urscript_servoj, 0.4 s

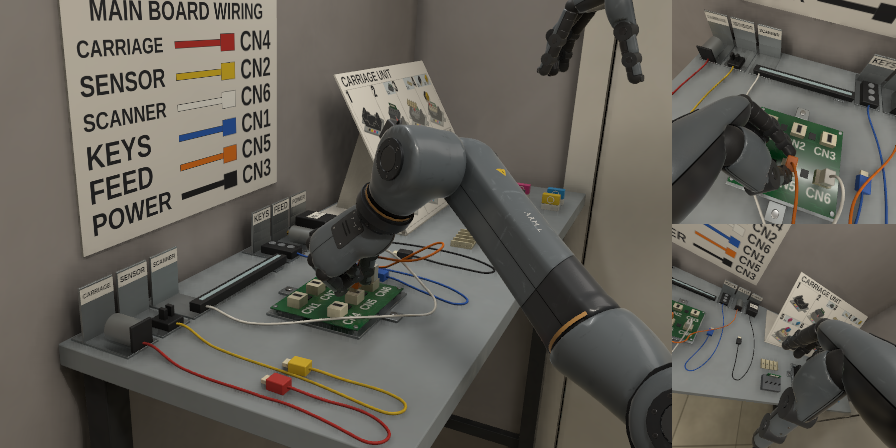R joints 92 51 -60 123 71 -98 89, 506 12 310, 0 0 -100, 100 0 0, 96, tips 17 -13 122, 29 106 124, 6 107 125, -18 107 121. L joints 18 24 -4 103 18 -84 87, 641 289 51, 31 -55 -77, -53 -78 34, 1, tips 8 -31 123, 24 -53 123, 6 -45 63, -14 -43 56. Torso joints 606. Base. Camera 48 827 378, 72 -62 -31, -65 -76 3
servoj([1.6132, 0.8870, -1.0536, 2.1430, 1.2442, -1.7105, 1.5470]) # right
rq_move(0) # right
set_thumb([0.017, -0.013, 0.122]) # right
set_index([0.029, 0.106, 0.124]) # right
set_middle([0.006, 0.107, 0.125]) # right
set_ring([-0.018, 0.107, 0.121]) # right
servoj([0.3085, 0.4238, -0.0764, 1.8043, 0.3101, -1.4585, 1.5127]) # left
rq_move(253) # left
set_thumb([0.008, -0.031, 0.123]) # left
set_index([0.024, -0.053, 0.123]) # left
set_middle([0.006, -0.045, 0.063]) # left
set_ring([-0.014, -0.043, 0.056]) # left
set_torso([0.606])
set_base([0.000, 0.000, 0.0000])

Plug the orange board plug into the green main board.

servoj([0.3233, 0.4287, -0.0721, 1.7939, 0.3335, -1.4810, 1.4990]) # left
rq_move(255) # left
set_thumb([0.020, -0.059, 0.113]) # left
set_index([0.023, -0.032, 0.113]) # left
set_ring([-0.013, -0.043, 0.056]) # left
set_base([0.000, 0.000, 0.0003])
